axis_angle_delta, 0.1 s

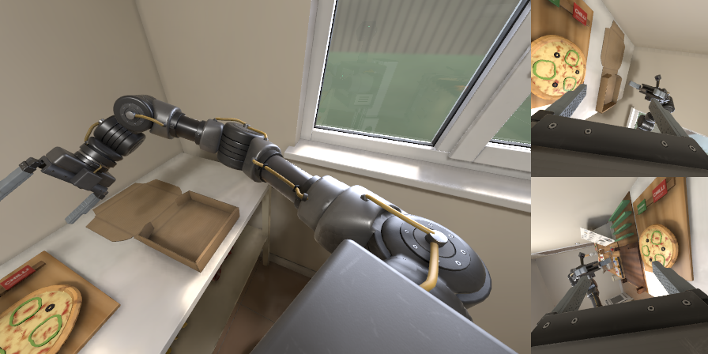R 598 114 266, -16 89 -43, 17 -40 -90, 110. L 506 326 265, 54 -73 -43, 17 -41 90, 110. Base. Head -43 38. Camera 114 -57 537, 58 -53 -62, -68 -73 0

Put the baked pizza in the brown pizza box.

right position: 0.0 -0.2 0.0; rotation: 0.86 -0.12 -0.50 0.1
left position: 0.1 -0.1 0.0; rotation: 1.00 0.04 0.01 0.1
base: 0.0 0.0 3.2
